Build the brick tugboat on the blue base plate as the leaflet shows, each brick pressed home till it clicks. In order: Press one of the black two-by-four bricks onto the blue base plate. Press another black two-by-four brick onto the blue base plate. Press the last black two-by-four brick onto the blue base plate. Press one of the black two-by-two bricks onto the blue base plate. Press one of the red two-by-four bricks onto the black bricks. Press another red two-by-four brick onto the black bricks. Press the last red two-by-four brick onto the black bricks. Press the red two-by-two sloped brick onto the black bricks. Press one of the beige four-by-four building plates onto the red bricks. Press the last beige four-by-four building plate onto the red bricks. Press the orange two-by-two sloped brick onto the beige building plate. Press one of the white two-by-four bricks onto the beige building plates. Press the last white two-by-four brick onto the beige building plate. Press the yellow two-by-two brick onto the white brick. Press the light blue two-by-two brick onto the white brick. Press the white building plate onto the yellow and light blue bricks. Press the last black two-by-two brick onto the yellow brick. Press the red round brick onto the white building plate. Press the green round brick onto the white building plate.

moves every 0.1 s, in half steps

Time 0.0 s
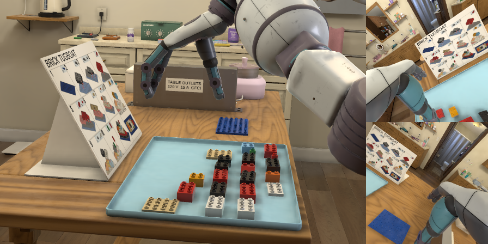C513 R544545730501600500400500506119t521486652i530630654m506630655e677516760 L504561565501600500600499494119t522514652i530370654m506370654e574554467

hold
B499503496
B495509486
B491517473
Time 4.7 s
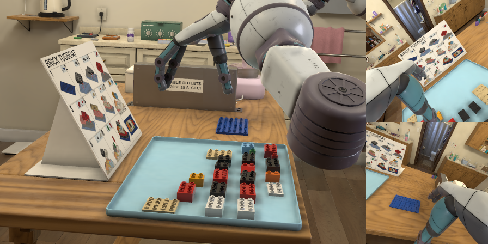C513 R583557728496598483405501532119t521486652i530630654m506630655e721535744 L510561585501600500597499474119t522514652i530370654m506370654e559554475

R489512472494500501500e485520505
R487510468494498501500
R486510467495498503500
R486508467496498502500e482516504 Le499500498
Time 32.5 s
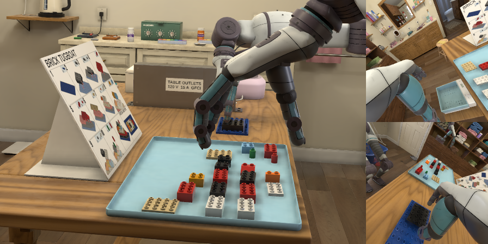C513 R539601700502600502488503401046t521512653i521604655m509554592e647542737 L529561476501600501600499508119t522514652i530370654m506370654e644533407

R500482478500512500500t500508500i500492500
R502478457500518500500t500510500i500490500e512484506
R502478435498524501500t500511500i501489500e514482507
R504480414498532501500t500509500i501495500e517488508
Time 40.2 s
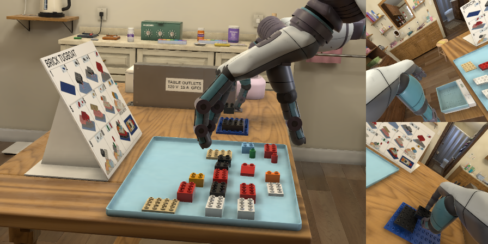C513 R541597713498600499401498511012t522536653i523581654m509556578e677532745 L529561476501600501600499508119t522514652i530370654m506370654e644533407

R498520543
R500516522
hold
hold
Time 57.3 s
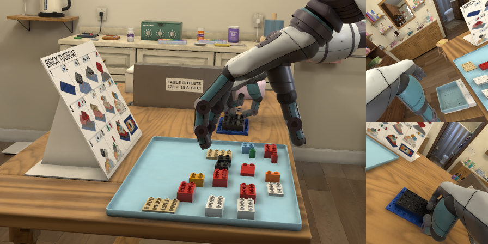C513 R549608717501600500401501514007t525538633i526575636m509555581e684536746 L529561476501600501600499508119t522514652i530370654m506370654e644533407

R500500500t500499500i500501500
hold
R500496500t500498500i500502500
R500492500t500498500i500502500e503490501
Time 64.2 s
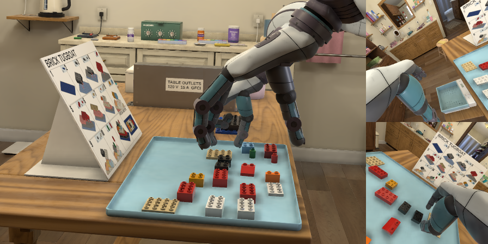C513 R531599609499600500400499506022t522528653i522588655m509554593e612522711 L529561476501600501600499508119t522514652i530370654m506370654e644533407

R496520478498498501500
hold
hold
hold
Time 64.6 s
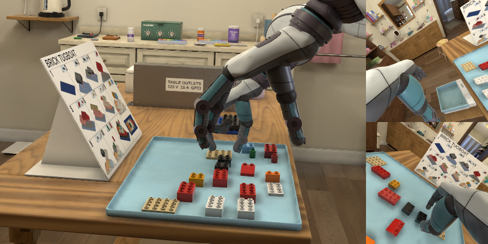C513 R531601608499600500400499505022t522528653i522588655m509554593e610523709 L529561476501600501600499508119t522514652i530370654m506370654e644533407

hold
R502510499
R501520497
R499526498
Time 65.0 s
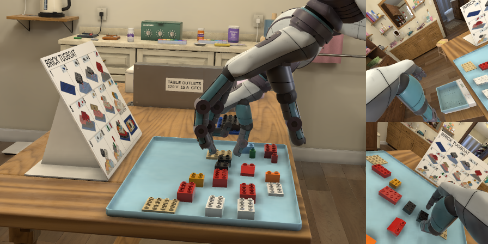C513 R531604607499600500400499505022t522528653i522588655m509554593e609525709 L529561476501600501600499508119t522514652i530370654m506370654e644533407

R500524500501500502500
R500518500
R500512500
R500506500
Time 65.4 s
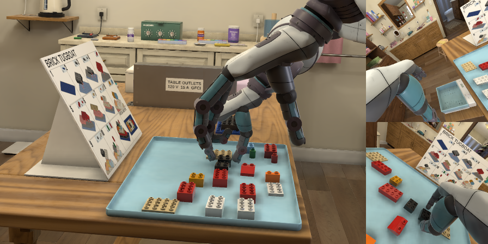C513 R531607608498600500400498505022t522528653i522588655m509554593e609527708 L529561476501600501600499508119t522514652i530370654m506370654e644533407

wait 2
R500500500t500502500i500498500
Rt500505500i501495500
Rt500505500
Rt499505500i500495500
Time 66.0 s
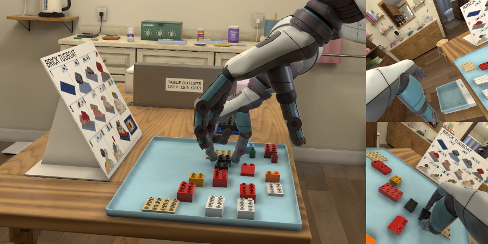C513 R531607608498600500400498505016t522532653i523584655m509554593e609528709 L529561476501600501600499508119t522514652i530370654m506370654e644533407

Rt500504500i500495500
Rt500504499i500496499m500500499
Rt501513496i502487496m500500497
Rt502522493i503478493m500499496
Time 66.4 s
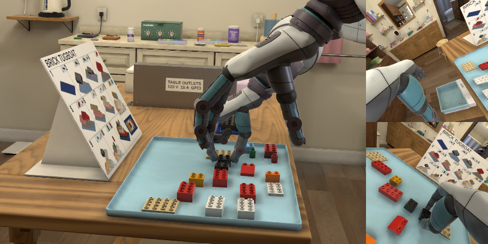C513 R531607608498600500400498505013t521534653i523581655m509554592e609528709 L529561476501600501600499508119t522514652i530370654m506370654e644533407

R500498500t503525492i504476492m500500496
R500486500i504476492m500500496e502482499
R501470502m500500496
R503454516m500500496
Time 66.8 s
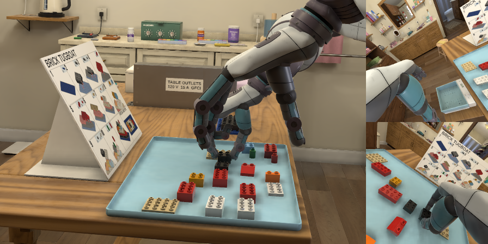C513 R531604608498600500400498505012t521535653i523581654m509554587e609525709 L529561476501600501600499508119t522514652i530370654m506370654e644533407

R505448538m500500496
R508458569e555480547
R511472594499502498500m500500496e569486558
R516482608e578500563
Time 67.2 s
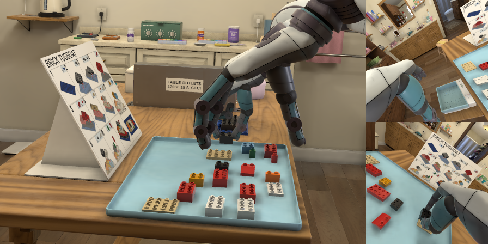C513 R533595621498600500400498506012t521535653i523581654m509554582e620521718 L529561476501600501600499508119t522514652i530370654m506370654e644533407

R514486609500502500500e583504563 Le502496499
R514490609m500501498e585504557
R514494609500502500500e584506551
R514492609
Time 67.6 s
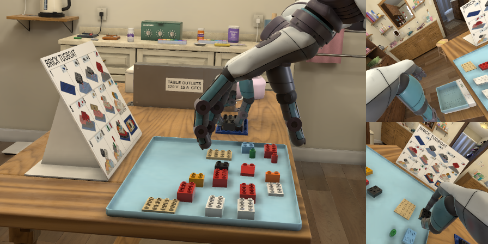C513 R536593645498600500400498507012t521535653i523581654m509555579e639522731 L529561476501600501600499508119t522514652i530370654m506370654e644533407

R514494609500502500500
R514498609e582514538
R514498609500502500500e576512530
R514498609e575512527
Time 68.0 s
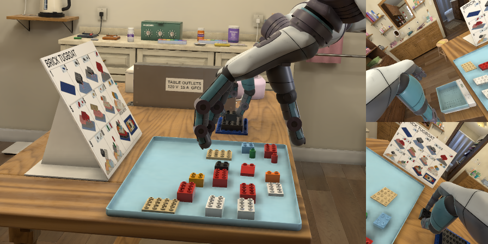C513 R539592669498600500400498508012t521535653i523581654m509555579e657525739 L529561476500600501600499508119t522514652i530370654m506370654e644533407

R514500609500504500500e570512522
R513502607
R514504609
R514506609
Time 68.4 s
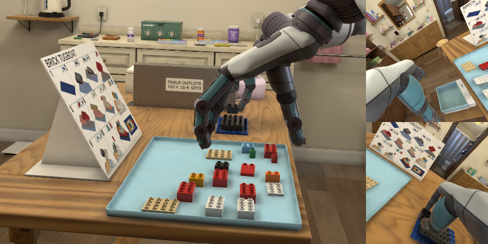C513 R542592693498600499400498510012t521535653i523581654m509555579e672529744 L529561476500600501600499508119t522514652i530370654m506370654e644534407

R514508609500502500500e553514510
R513508607e550506507
R514510604500502500500
R512516592
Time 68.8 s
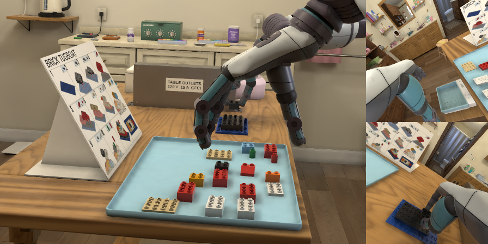C513 R545594716498600499401498511012t521535653i523581654m509555579e683532746 L529561476501600501600499508119t522514652i530370654m506370654e644533407

R510518577503502501500
R506520555503502501500
R504520531500502500500
R502512514
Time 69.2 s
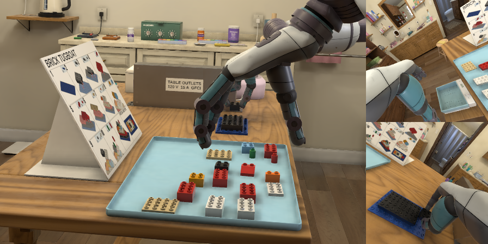C513 R547599729497600499401498512012t521535653i523581654m509555579e687535746 L529561476501600501600499508119t522514652i530370654m506370654e644533407

hold
hold
hold
R496504500
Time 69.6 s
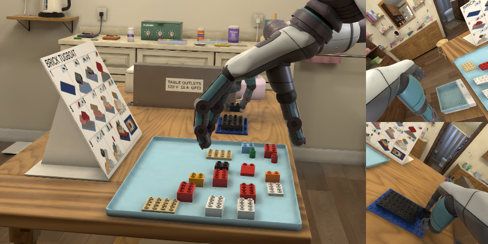C513 R547599729497600500401497512012t521535653i523581654m509555579e687535746 L529561476501600501600499508119t522514652i530370654m506370654e644533407

R494508501501502502500
R496518502
R498524501
R499526498
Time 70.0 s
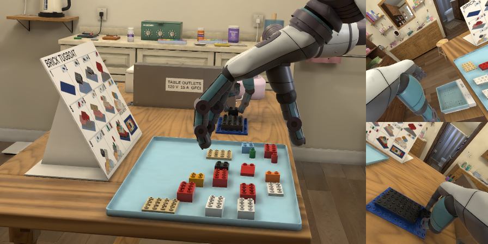C513 R546603729497600500401497513012t521535653i523581654m509555579e686536746 L529561476501600501600499508119t522514652i530370654m506370654e644533407

R500522496e496500500
R501516497e500496500
R499508498
R500506500
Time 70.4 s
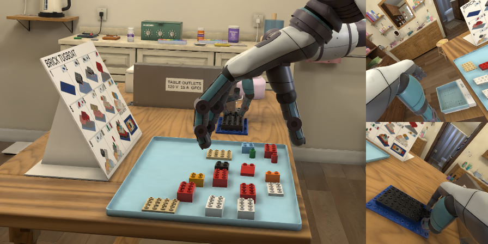C513 R546606729497600500401497513012t521535653i523581654m509555579e686536746 L529561476501600501600499508119t522514652i530370654m506370654e644533407

R500504500
hold
hold
R500508500
R500514500
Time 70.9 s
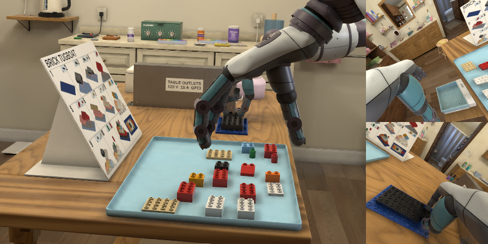C513 R546607729496600500401496513012t521536653i523581654m509555579e686536746 L529561476501600501600499508119t522514652i530370654m506370654e644533407

R500518500
R501522502
R499522503498500496500
R498526501499500494500
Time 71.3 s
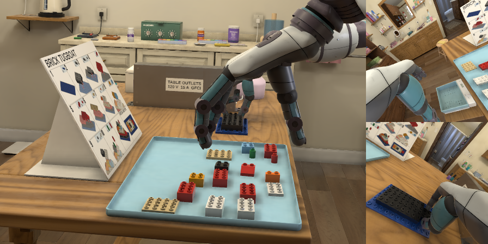C513 R546608729497600500401497513012t521536652i523581654m509555579e685536746 L529561475500600501600500508119t522514652i530370654m506370654e644533407

R498526501499500494500
hold
hold
R501518502t502519495i503482495m500501500
